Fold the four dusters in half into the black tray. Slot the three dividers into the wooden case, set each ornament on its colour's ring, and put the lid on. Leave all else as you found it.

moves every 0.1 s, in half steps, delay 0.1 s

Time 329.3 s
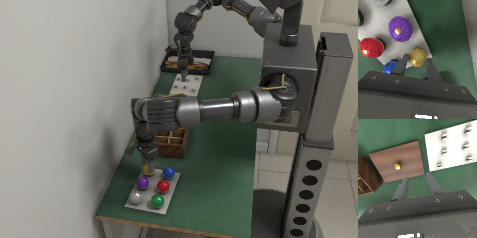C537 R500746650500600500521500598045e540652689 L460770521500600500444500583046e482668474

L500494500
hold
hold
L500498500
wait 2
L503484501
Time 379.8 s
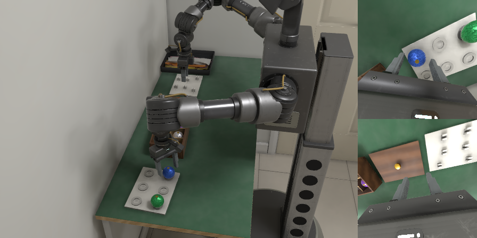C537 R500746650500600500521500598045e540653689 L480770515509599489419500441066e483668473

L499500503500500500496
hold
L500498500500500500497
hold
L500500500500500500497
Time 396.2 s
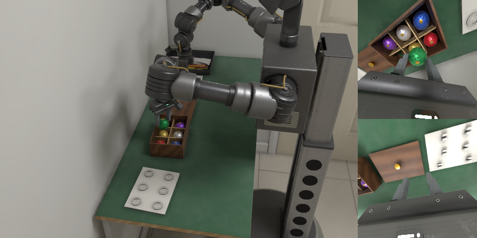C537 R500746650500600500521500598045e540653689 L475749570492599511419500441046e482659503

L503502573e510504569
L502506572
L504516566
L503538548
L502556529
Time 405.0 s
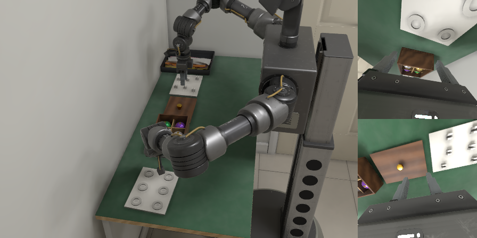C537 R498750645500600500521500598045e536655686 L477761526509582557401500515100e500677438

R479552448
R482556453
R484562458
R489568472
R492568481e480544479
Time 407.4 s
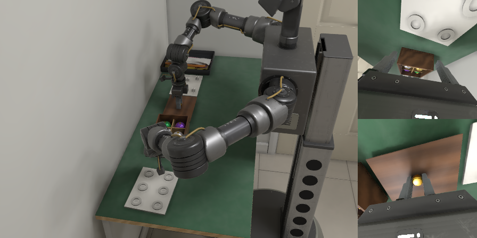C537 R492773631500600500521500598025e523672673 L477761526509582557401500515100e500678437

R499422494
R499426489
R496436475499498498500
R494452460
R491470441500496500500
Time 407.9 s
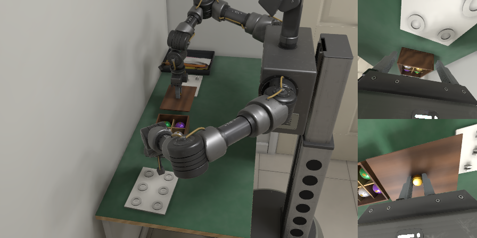C537 R492756629500600500521500598025e525661673 L477761526509582557401500515100e500678437

R489486433e472490447
R488496427e469492437
R488498427
R488498427500498500500
R488496427
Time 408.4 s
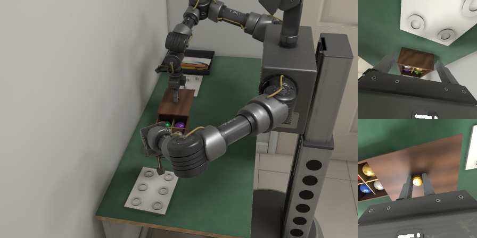C537 R489753613500600500519500598025e518658660 L477761526509582557401500515100e500677438

R490498426
R490498426498498501500
R488498427
R488498427
R488496427500498500500
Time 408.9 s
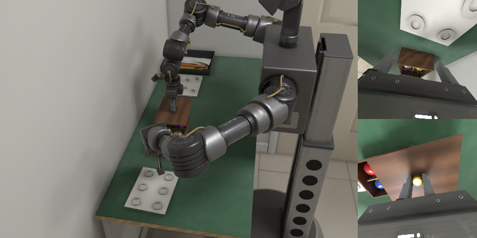C537 R486752594500600500517500598025e513659644 L477761526509582557401500515100e500677438

R488496427
R488500427
R490506431500498500500
R492512447
R495516469
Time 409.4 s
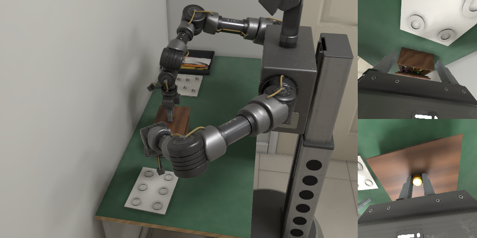C537 R483753576500600500516500599025e510661626 L477761526509582557401500515100e500677438

R498512488
hold
hold
hold
hold
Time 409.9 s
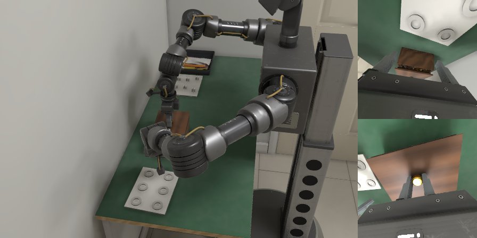C537 R482755572500600500516500599025e510663622 L477761526509582557401500515100e500677438

R499500498501500502500
R497502499
R497506499
R498506501
R500506500
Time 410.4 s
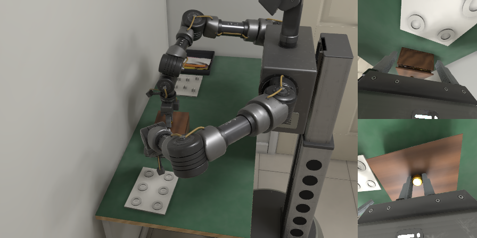C537 R482756572500600500516500599025e510664621 L477761526509582557401500515100e500677438

R501506502
R503506501
R502506499
R500506500
R500506500
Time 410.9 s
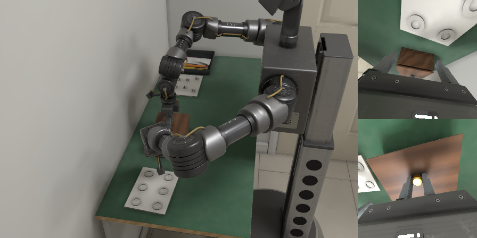C537 R482758572500600500516500599025e509665621 L477761526509582557401500515100e500677438

R500504500
R500502500
R500502500
R501504502
R501506502
R501508502
R500498500
hold
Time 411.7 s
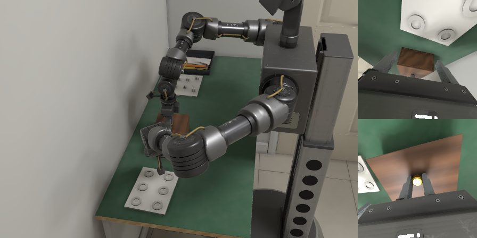C537 R482759572499600500516500599025e509666621 L477761526509582557401500515100e500677438

hold
hold
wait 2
R501500502500500500525
hold
hold
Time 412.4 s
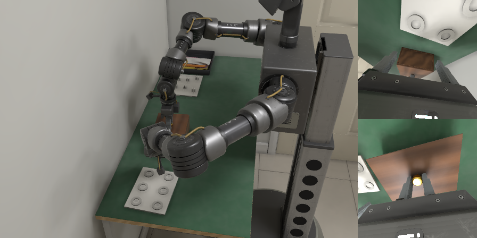C537 R482759572500600500516500599025e509666621 L477761526509582557401500515100e500677438

hold
hold
hold
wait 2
R500478500500500500503
R500454500500500500508
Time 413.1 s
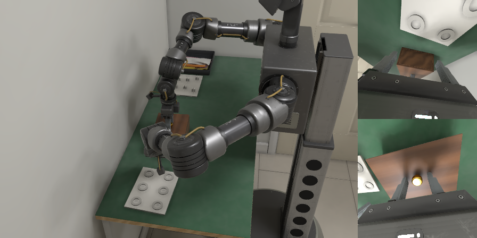C537 R482758572500600500516500599053e509665621 L477761526509582557401500515100e500677438

R506432511
R515426524e513438529
R525434546e517436552
R533450566500500500500e517454573
R540470578e517472586
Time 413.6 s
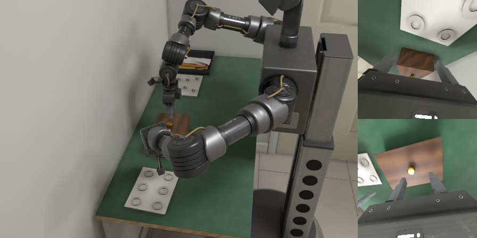C537 R485743578499600500516500599058e512654627 L477761526509582557401500515100e500677438

R543482584500500500503e521478589
R545488583e527470583
R546490582e531466579
R546494582e533474578
R546496582
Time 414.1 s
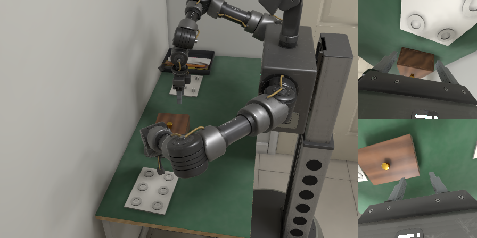C537 R496739598499600500516500599061e518647648 L477761526509582557401500515100e500677438

R546496585
R544496581
R536498567
R527500547
R515500524
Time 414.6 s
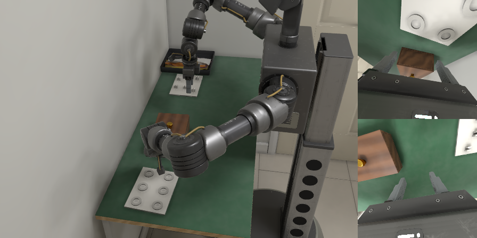C537 R506738617499600500516500599061e527645668 L477761526509582557401500515100e500677438

hold
hold
hold
hold
hold
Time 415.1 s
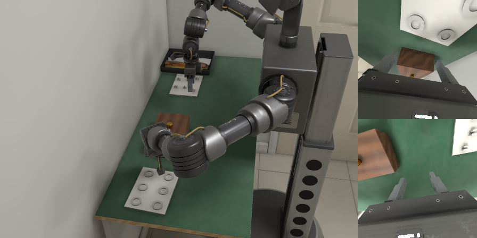C537 R507739619499600500516500599061e528645671 L477761526509582557401500515100e500677438

hold
R500500500
hold
hold
hold
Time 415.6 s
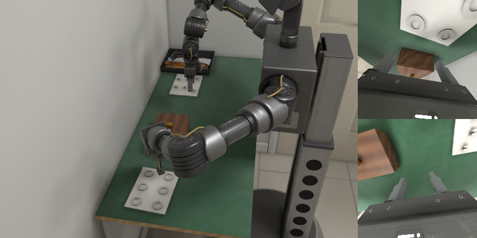C537 R507739619499600500516500599061e528645671 L477761526509582557401500515100e500677438

done
